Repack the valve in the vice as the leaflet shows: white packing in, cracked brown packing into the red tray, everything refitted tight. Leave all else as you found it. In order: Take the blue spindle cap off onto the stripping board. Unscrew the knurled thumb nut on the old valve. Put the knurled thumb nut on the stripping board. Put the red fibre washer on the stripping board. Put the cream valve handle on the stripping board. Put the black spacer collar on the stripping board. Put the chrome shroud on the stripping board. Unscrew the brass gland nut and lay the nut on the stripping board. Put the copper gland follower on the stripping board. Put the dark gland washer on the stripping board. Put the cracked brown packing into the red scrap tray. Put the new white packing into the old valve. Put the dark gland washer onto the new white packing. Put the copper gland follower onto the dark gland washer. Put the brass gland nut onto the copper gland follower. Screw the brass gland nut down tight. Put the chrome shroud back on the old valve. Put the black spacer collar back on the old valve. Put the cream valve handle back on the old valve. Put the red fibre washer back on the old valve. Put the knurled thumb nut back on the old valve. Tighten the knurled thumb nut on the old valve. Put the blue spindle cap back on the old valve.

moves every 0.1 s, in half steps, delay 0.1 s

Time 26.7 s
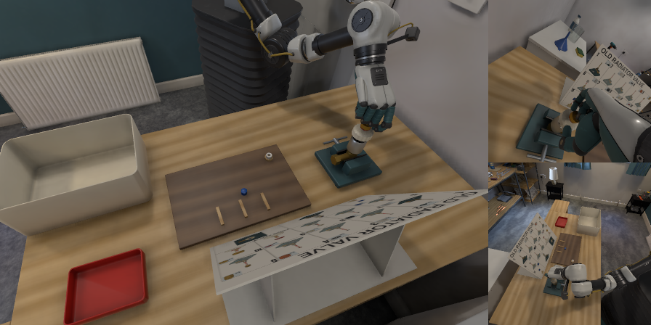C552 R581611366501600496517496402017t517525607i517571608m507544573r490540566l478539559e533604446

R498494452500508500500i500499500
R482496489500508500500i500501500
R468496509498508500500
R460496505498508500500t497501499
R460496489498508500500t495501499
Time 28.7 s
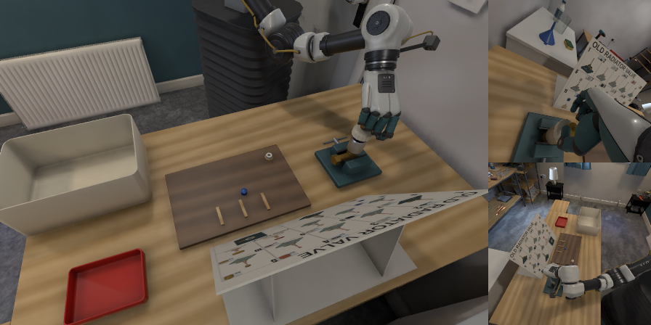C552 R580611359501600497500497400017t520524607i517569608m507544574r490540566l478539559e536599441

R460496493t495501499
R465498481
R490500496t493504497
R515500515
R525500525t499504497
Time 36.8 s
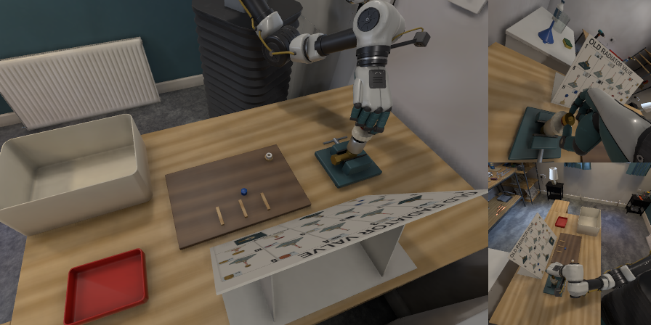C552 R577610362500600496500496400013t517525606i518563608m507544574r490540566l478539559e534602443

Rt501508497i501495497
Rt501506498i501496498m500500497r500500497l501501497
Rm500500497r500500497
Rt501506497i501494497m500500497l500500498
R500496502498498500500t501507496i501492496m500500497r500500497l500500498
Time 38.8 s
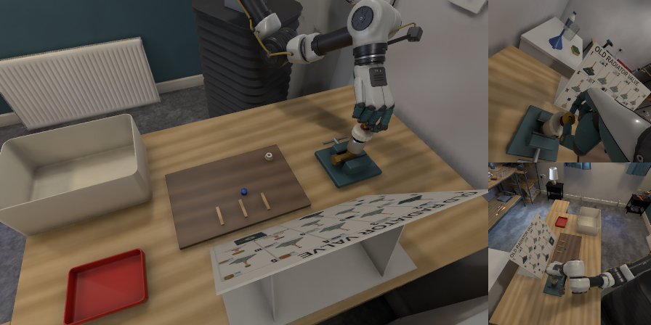C552 R577608362500600496514496401010t518529607i518563608m507545563r490542556l478542551e532603442

R498460502
R490456496
R476462493500502500500
R451484480500508500500
R431510470500512500500
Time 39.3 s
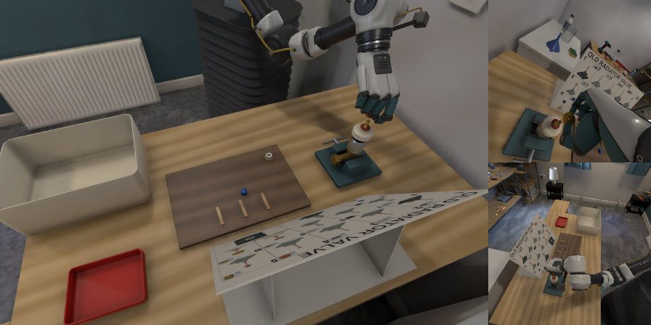C552 R575600361500600496513496401010t518529606i518564608m507545563r490542556l478542551e533599439

R415530463500514500500
R406536459500514500500
R404536457500516500500
R404536457500516500500
R404536459500516500500
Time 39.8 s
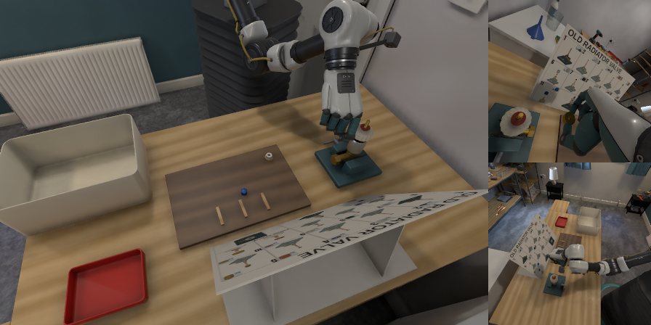C552 R555607351500600496502496400010t518529606i518564608m507545563r490542556l478542551e516605432

R404536459500516500500
R404536457498516500500
R404536457498516500500
R402536457500516500500
R404534457500516500500
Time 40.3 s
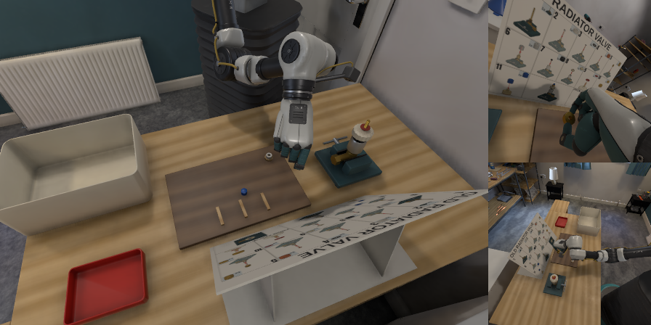C552 R531617340500600496489496401010t518529606i518564608m507545563r490542556l478542551e494607426

R404536457500516500500
R404536457498516500500
R404536459498516500500
R404536459498516500500t499510494r500501500
R408534459500516500500
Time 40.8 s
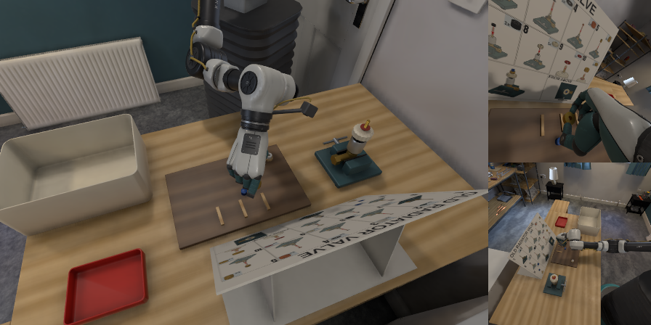C552 R508627329499600496475496403010t518529606i518564608m507545563r490542556l478542551e476603423

R415534463500516500500
R433538470498512500500
R455542484498506502500
R478536493
R492526500
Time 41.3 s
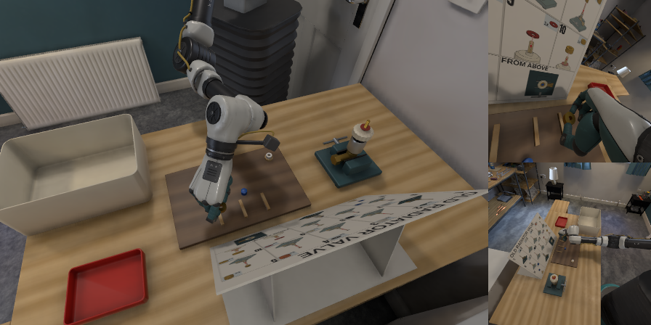C552 R489638321499600497465496406010t517529606i518564608m507545563r490543556l478542551e469599422

R500512502
hold
hold
hold
R502502506500502498500
R502510508
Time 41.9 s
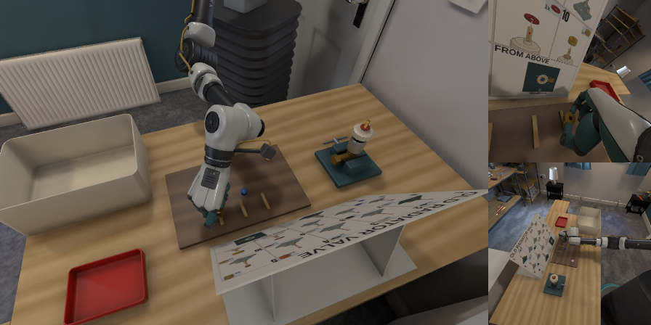C552 R488642320498600496465496406010t517529606i518564608m507545563r490543556l478542551e470600422

R502512508
R500508504
R500504502
hold
hold
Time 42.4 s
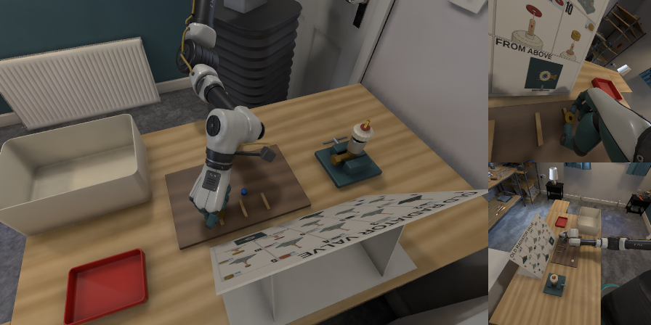C552 R489645321499600497464497407010t517529606i518564608m507545563r490543556l478542551e471601423

hold
R500496504t499508497i502490496
R500496504500504500500t500503499i501497499
Rt500499500i500501500
R500492502t500496500i499503500
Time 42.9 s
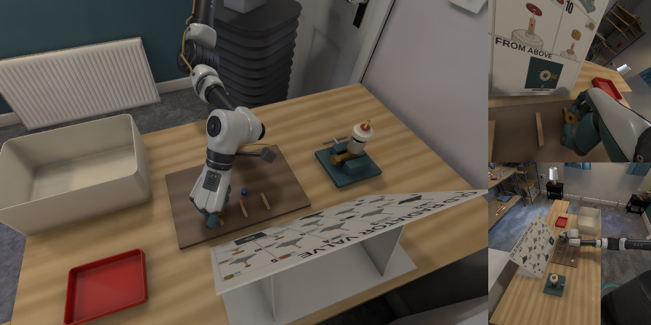C552 R489645321499600497463497407010t517529607i518564608m507545563r490543556l478542551e471601423

R498484504t500494501i499505500
R500470504t500494501i499506499m500499505r500499502l501498502
R508454508t500497500i500504500m500498507r500498506l500499503
R522444513500498500500m500499507r500499504l500498505
R549444526500492496500t500501499m500500506r500499502l500499503
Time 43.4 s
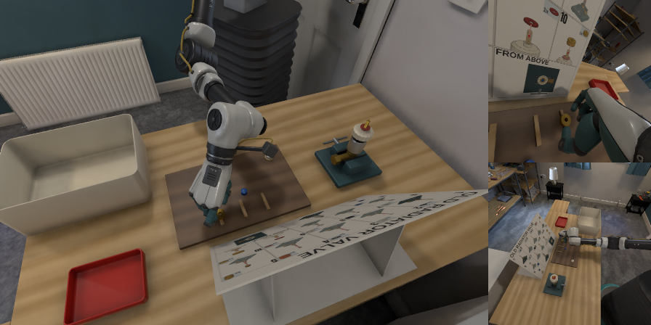C552 R490639321499600497462496407020t517522607i517571608m507543569r490541560l478541554e470600422

R573450537500484494500r500500502
R590456545500480492500l500500502
R596458547500480492500m499500501r500500502
R598458547500480490500r500500502
R600456548500480490500r500500502l501500502
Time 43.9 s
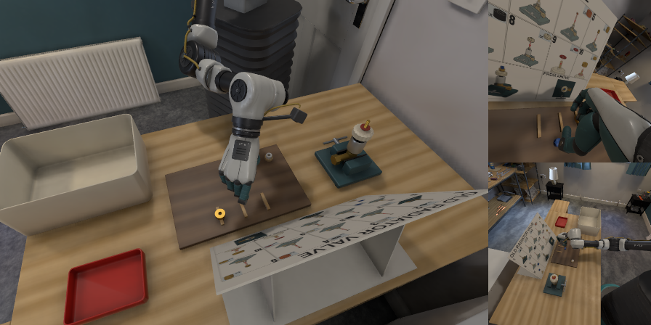C552 R509628330505600496475497403019t517523606i517571608m506543574r490541563l478540557e472603424

R596456549500480490500r500500502
R596458547500482492500
R596460547500480492500r500499501l500499501
R598458547500480492500r500499501
R598456549500480490500
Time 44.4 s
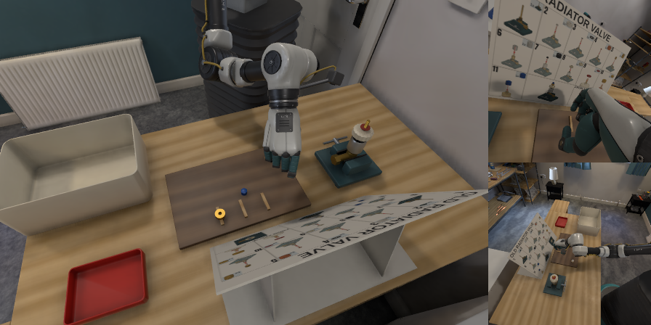C552 R534619341513599497491498400019t517523606i517571608m506543574r490540566l479539560e486607426

R596456549500482490500
R596458549500480490500
R598458549500480492500
R598458549500480492500
R598458549500480492500
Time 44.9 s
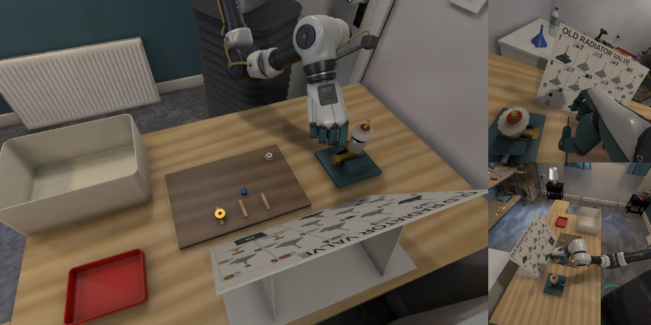C552 R558609353520598499508498400019t517523606i517571608m506543574r490540566l478539560e505608431

R594464547500480492500
R586476543500482492500
R559508530498490494500
R529538515
R508548506
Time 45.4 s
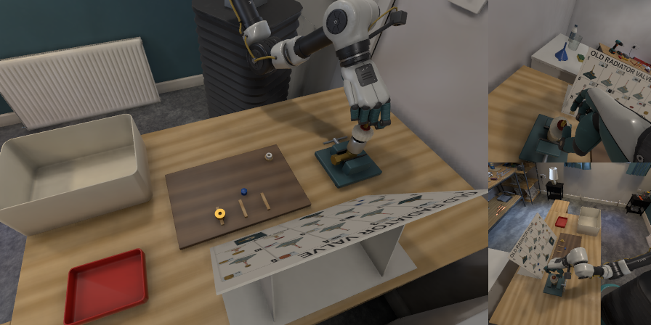C552 R578606362526597502520496402019t517523606i517571608m506543574r490540566l479539560e522606437

R502532504
R500514504
hold
hold
hold
R500500502t500505500i500495500
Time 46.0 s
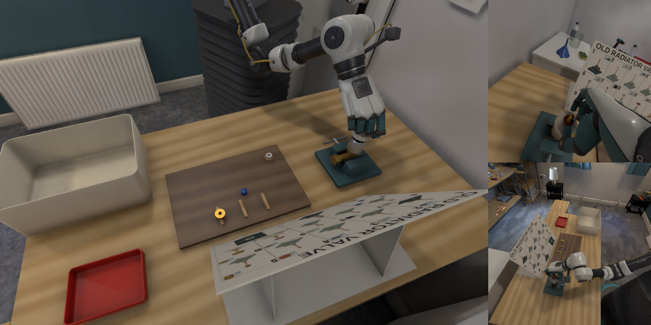C552 R578612362526597501520496402019t517523606i517571608m506543574r490540566l479539560e520609440

R500502502
R500502502i500495500
Ri500495500
Rt500501500i500495500
Rt500496500i501494500
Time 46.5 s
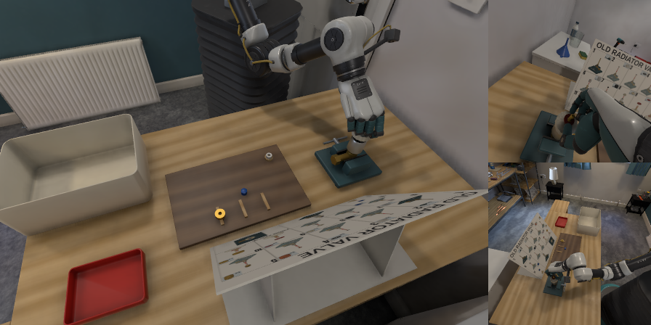C552 R578613362526597501520496402010t517528606i517564608m506543574r490540566l479539560e520609441

Ri501494500
Ri501494500
Ri500497499
Rt500503499i500498498l500500499
Rt500505499i500497497m500501498r500500498l501501498
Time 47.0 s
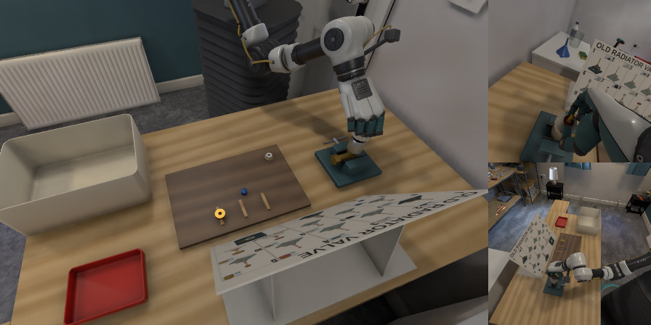C552 R578613362526597501520496402011t517524606i518559609m506543574r490540566l478539560e520609440

Rm501500497r500500497l501500497
Rt500504499i501495498m501500497r500500497l501500497
Rm500500497r500500497
R500494502t500503498i501493497m500500497r500500497l500500498
R500490502t500503498m500500497r500500497l500500498
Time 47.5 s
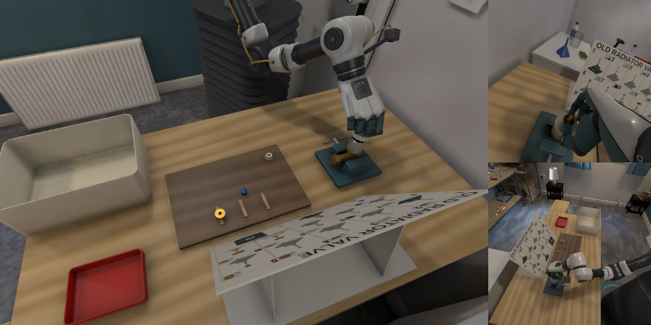C552 R578613362526597501520496402008t518528607i518560608m506543569r490540562l479539556e520609440

R500480502
R500468502m500500497r500500497l501501498
R500456504
R496448502m500500497r500501498l500501498
R482450495500504500500
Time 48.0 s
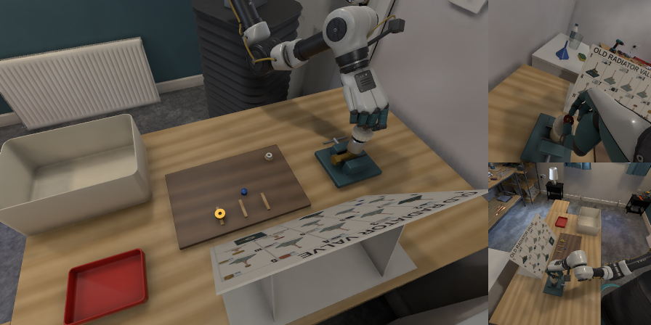C552 R578607362526597501520496402008t518529607i518560609m507543565r491540558l479540553e522608439

R463464485500510500500
R439496472500520500500m500501499r499501499l500501499
R419526463500528500500
R406542457500532500500
R402544455500534500500t499503498r500501499l500501499
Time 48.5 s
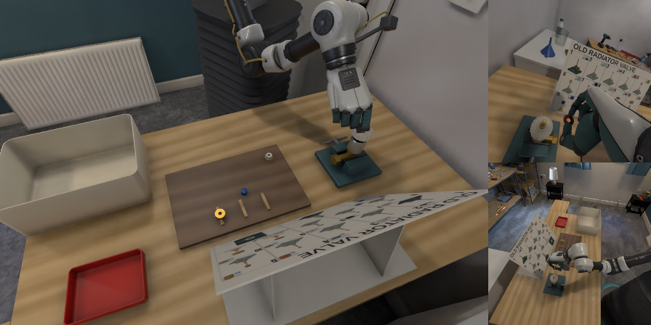C552 R565605355526597498506496400008t518529607i518560609m507544563r490541557l478541551e515607434

R402544455500536500500
R402546455500536500500
R402546455500536500500
R402546455500536500500
R402544455500536500500
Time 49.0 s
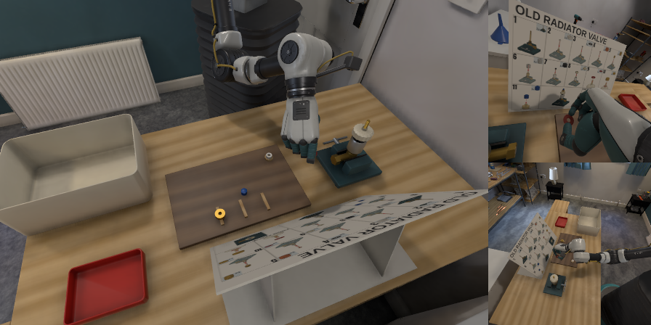C552 R541617343525596491476497403008t518529607i518560609m507544563r490542556l478542551e495610430

R402546457500536502500
R402544455498536502500
R402544455498536500500
R406544457498534500500
R408544459500534500500
